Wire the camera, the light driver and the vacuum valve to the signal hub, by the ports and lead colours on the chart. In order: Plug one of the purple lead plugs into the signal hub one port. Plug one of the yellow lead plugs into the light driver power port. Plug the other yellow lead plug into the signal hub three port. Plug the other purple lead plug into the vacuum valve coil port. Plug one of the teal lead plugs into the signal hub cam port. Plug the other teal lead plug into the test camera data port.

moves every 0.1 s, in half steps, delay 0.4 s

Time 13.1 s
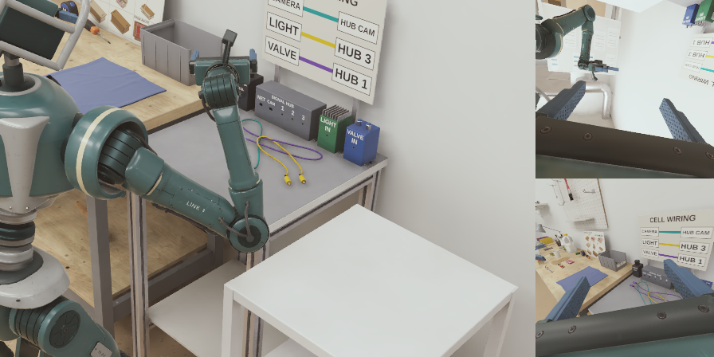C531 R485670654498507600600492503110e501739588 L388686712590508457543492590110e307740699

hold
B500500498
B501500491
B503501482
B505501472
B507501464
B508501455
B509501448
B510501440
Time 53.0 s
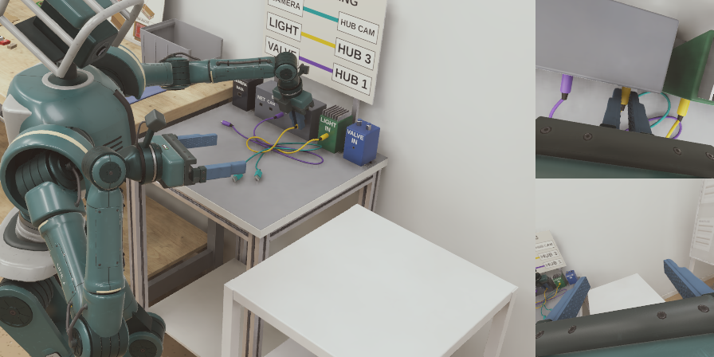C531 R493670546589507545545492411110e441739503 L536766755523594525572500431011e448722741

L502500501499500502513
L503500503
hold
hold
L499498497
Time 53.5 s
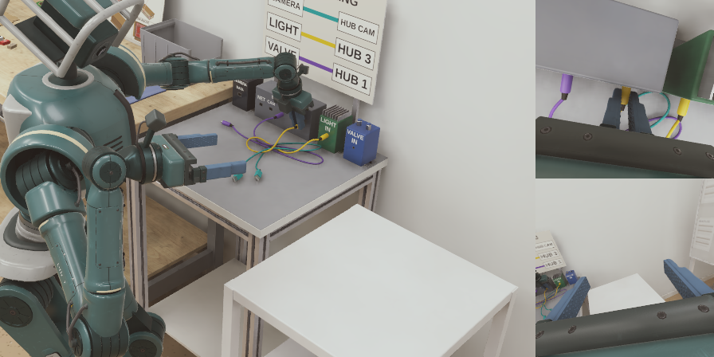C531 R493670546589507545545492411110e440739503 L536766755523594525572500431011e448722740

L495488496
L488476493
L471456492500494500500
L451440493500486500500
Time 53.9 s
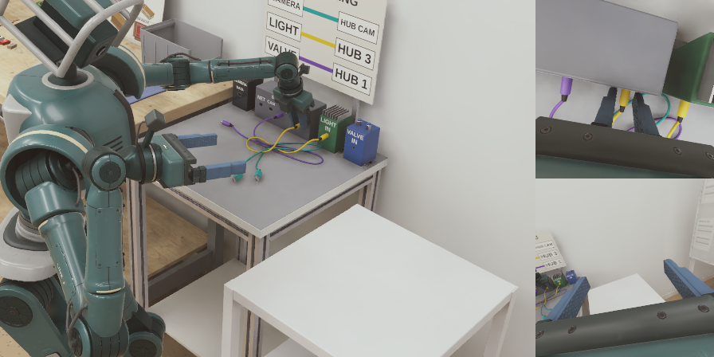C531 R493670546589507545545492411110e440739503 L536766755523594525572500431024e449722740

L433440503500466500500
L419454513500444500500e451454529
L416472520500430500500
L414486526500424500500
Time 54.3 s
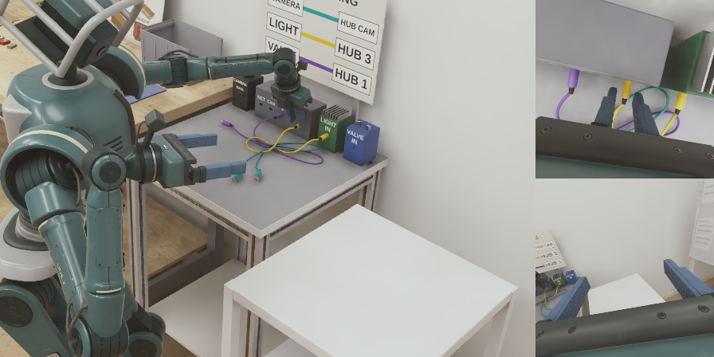C531 R493670546589507545545492411110e440739503 L533761754523594525573500432024e446720742

L417498529500422500500
L420506533500422500500
L421514535499420502500
L426522535501420503500
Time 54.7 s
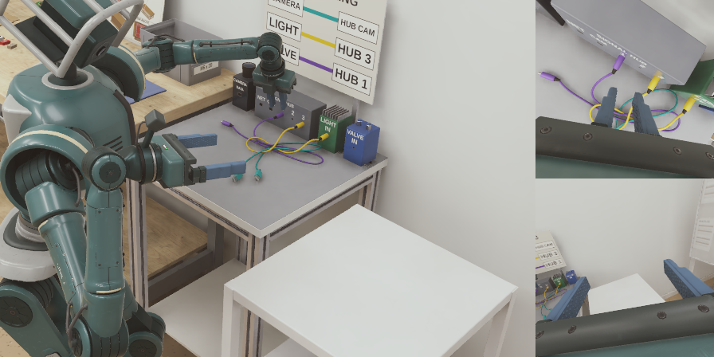C531 R493670546589507545545492411110e440739503 L515751757511594533595500468024e434710749

L428532533501420503500
L433540531502424501500
L444546531502432501500
L458548523500446500500
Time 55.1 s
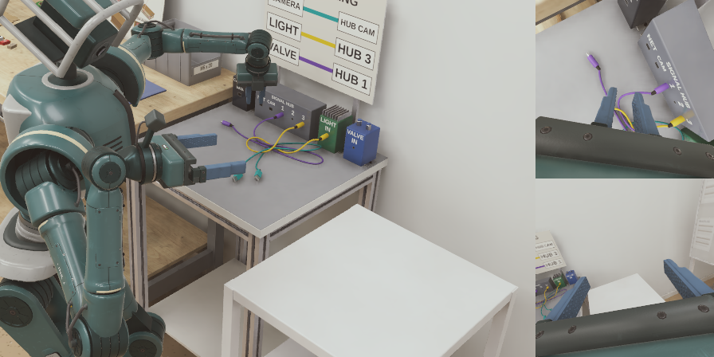C531 R493670546589507545545492411110e440739503 L499753764491593535597500525024e428702751

L474544512499466502500
L489532507500486500500
L497518501
hold
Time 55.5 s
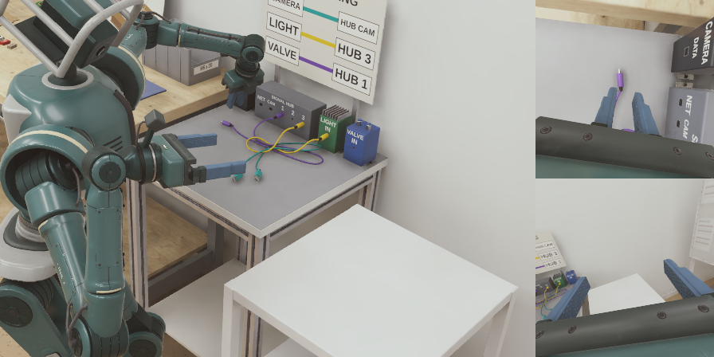C531 R493670546589507545545492411110e440739503 L486761770474593527572500570024e426697751

hold
L501512503500494500500
L501526504500488500497
L501538503500488500500
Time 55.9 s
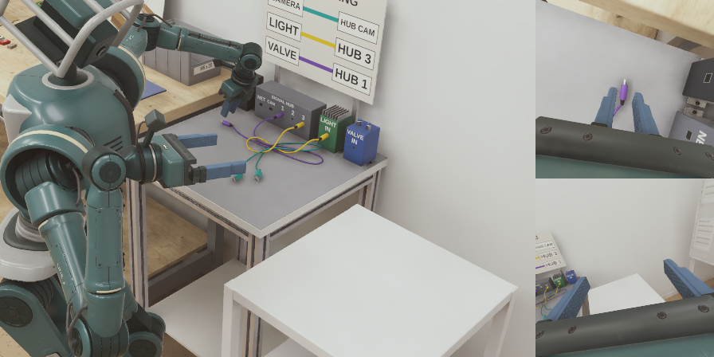C531 R493670546589507545545492411110e440739503 L483767772471593524564500577024e426699751

L502538501500492500500
L500534500500496500500
L499528502
L500516500
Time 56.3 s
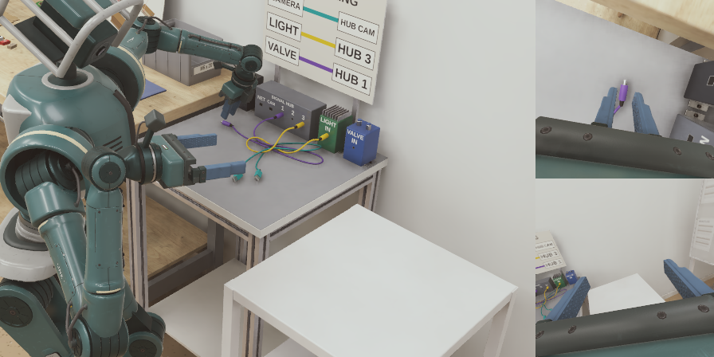C531 R493670546589507545545492411110e440739503 L483771772470593522560500580021e427703751

L500508500
L500508500500500500479
hold
hold
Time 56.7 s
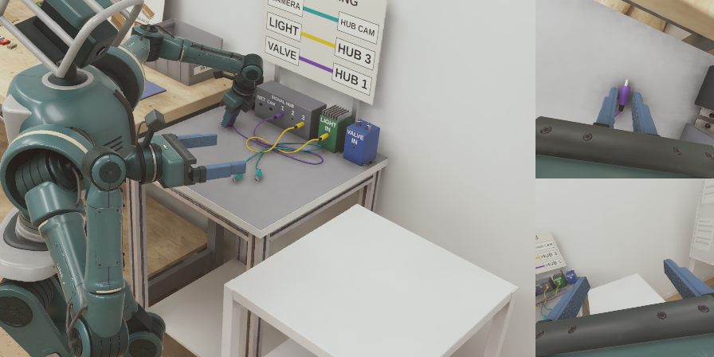C531 R493670546589507545545492411110e440739503 L483776772469593522557500582022e428706750

hold
hold
hold
hold
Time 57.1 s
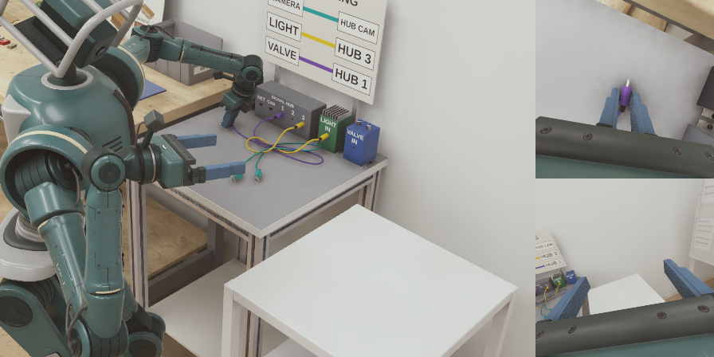C531 R493670545589507545545492411110e440739503 L483776772469593522557500582012e428706750

hold
L500496500
L502482494500504500500
L509462482500518500500
L516450468500536500500
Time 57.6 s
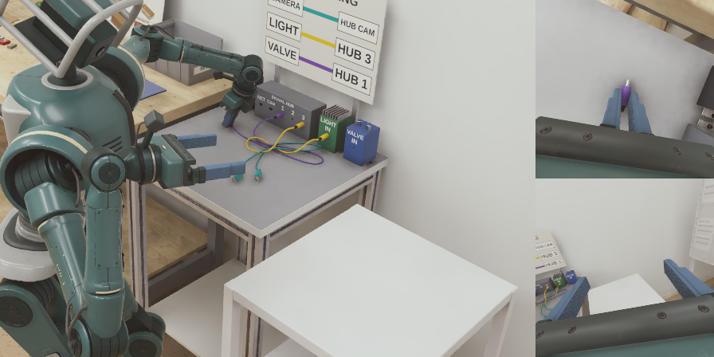C531 R493670546589507545545492411110e440739503 L483776772469593521557500582011e428707750

L528452459502554501500
L535460455500562500500
L540470455500564500500
L542476454500566500500
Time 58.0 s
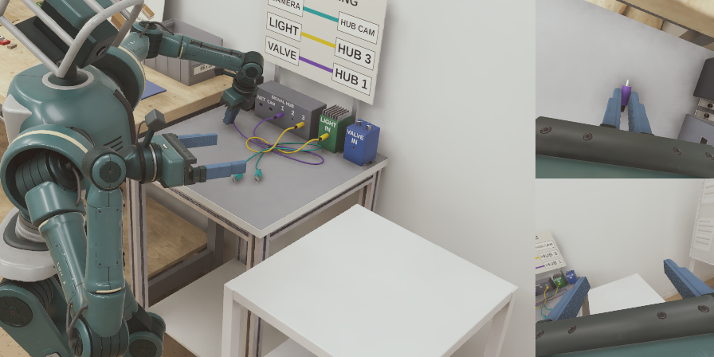C531 R493670546589507545545492411110e441739503 L485770768472593525567500574011e427702751

L546480451500566500500
L548482451500564500500
L550486450500564500500
L552490451500562500500
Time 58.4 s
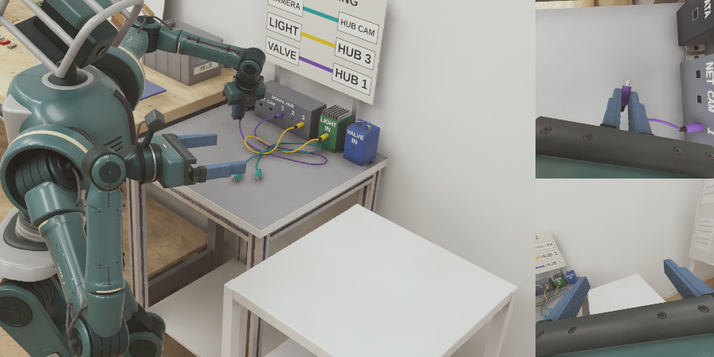C531 R493670546589507545545492411110e440739503 L493763759486593535594500535011e427701751

L556492450500560500500
L558492451501558498500
L562494448501556498500
L562496446500554500500
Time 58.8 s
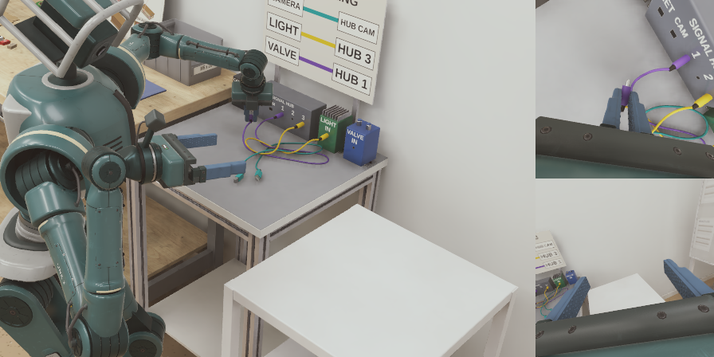C531 R493670546589507545545492411110e440739503 L503760748504593537599500489011e430706750

L567498446500548500500
L571500445500542500500
L578504443500530500500
L584506443501518498500
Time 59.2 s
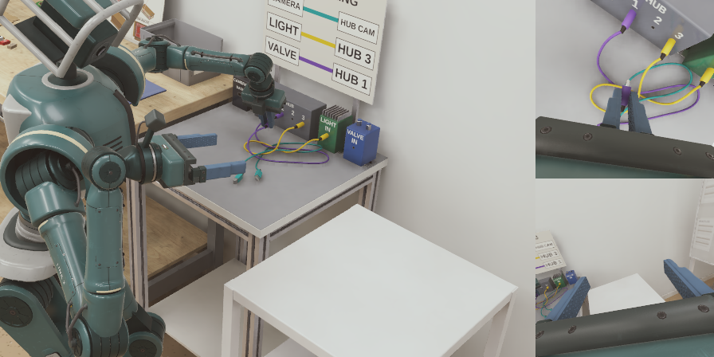C531 R493670546589507545545492411110e440739503 L516759737518593533587500450011e437715747

L588508445501508498500
L589510447
L594514453500500500500e582506432
L595518462
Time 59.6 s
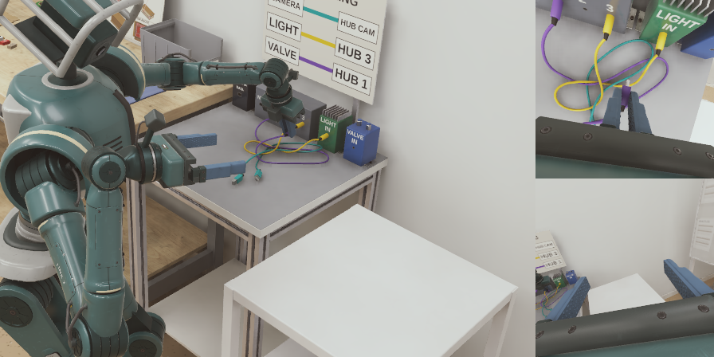C531 R493670546589507545545492411110e440739503 L533759726525593527573500432011e451725738

L593522479
L582526496
L558522510
L535516515
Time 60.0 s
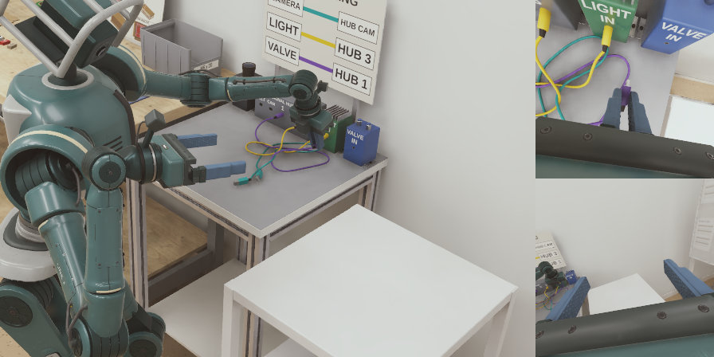C531 R493670546589507545545492411110e441739503 L552762716525593527572501431011e469727723

L514508514
L504504506
hold
hold
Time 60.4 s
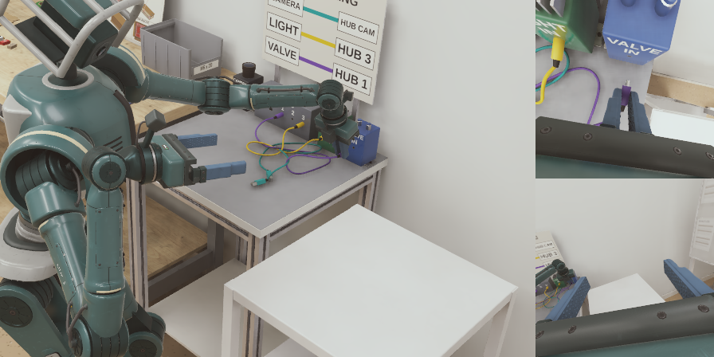C531 R493670546589507545545492411110e441739503 L565766716526593528572501431011e478725713

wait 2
L502498507
L503498514
L505498517
L507498515
L510498512
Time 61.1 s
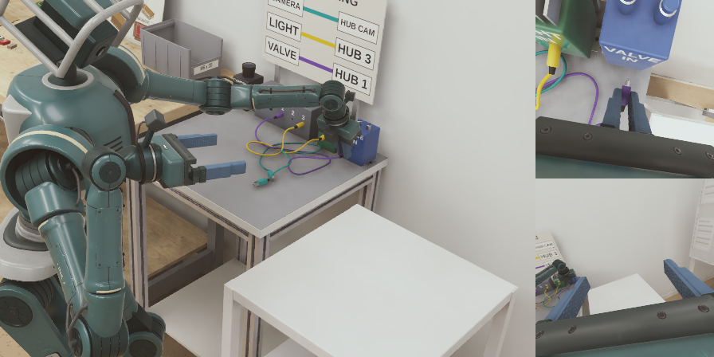C531 R493670546589507545545492411110e441739503 L566766717526593528572500431011e478724713

L511498510
L511500510
L511500510501500498500
L511500510
